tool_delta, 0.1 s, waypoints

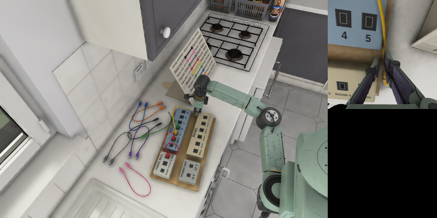R 130 1161 872, -5 100 1, 20 0 98, 11. Base. Camera 1197, -5 79 61, 100 6 0

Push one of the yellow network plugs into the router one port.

R499503505499500500489 B500500500
